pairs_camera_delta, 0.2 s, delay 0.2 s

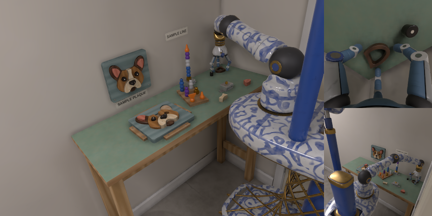R 368 -255 1475, 12 85 52, -84 -19 50, 82, tips 0 -49 147, 42 24 147, -42 24 147. Base. Camera 622, -12 -84 -52

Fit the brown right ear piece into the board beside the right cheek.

position x=+0 y=+3 z=+1 grip=-3 thumb thumb_x=+0 thumb_y=+3 thumb_z=+0 index index_x=-2 index_y=-1 index_z=+0 middle middle_x=+2 middle_y=-1 middle_z=+0 | base forward=+0 left=+0 turn_left=+0.0
